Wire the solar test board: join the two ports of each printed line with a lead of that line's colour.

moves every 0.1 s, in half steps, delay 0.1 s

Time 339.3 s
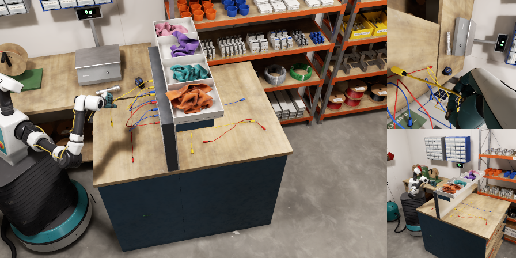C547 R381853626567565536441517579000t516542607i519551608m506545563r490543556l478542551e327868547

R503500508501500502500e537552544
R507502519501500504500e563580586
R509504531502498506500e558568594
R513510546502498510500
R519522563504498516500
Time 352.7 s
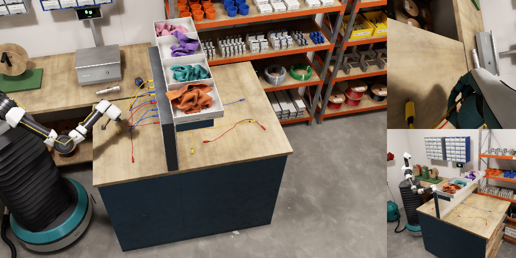C547 R372908651534589530427504569000t516542607i519551608m506545563r490543556l478542551e313869573

hold
hold
hold
hold
hold
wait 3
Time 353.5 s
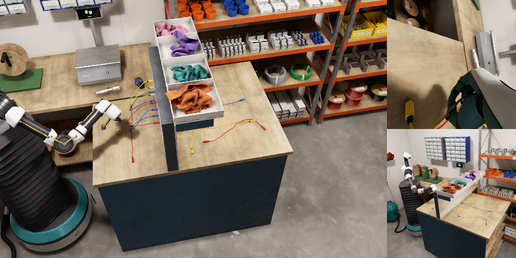C547 R372908651534589530427504569000t516542607i519551608m506545563r490543556l478542551e313868573

R493498509
R489500521
R483504536499502503500
R480508545499504503500
R476512551499506504500
R476510551499506504500
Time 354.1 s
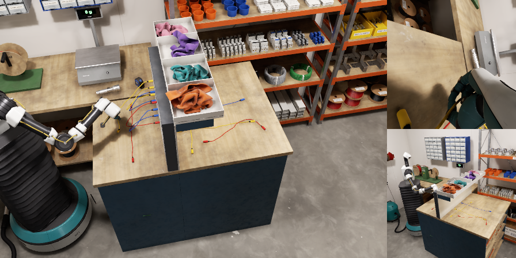C547 R369909657533590529428504570000t516542607i519551608m506545563r490543556l478542551e311872580

R478508551499506504500
R478508551499508504500
R478508551499508504500
R480506550
R483504540501502502500
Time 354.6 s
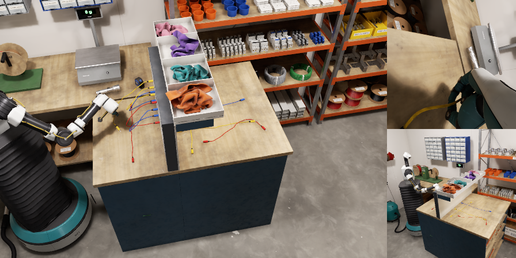C547 R364913671531591527433501574000t516542607i519551608m506545563r490543556l478542551e306876593

R488502526
R493498511
R495496504
hold
hold
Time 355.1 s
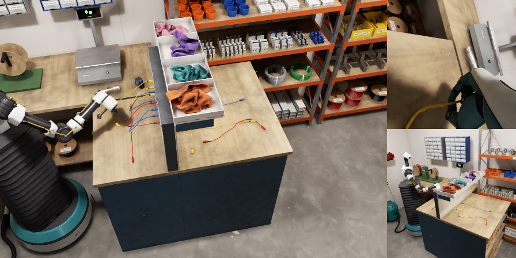C547 R362914677530592527433500575000t516542607i519551608m506545563r490543556l478542551e304877599

hold
R498494501t503514491i503486491
R497492499t501504500i500497499m500499503r500499502l500499501
R497492499t498484508i497518508m500499507r500497506l501498506
R497492499t497470510i496533510m500498508r500496507
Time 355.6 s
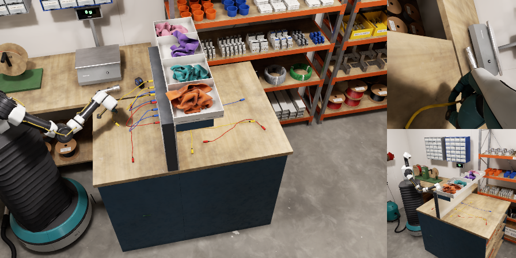C547 R362914677530591527433500575000t516541608i519551609m506544564r490542557l478541552e304877599

R496490499i497532508m500500508r500499507
R496490499t498480503m500500505r500500504
R497492499r500501503l500500502
R497492499
R497490499t500498500
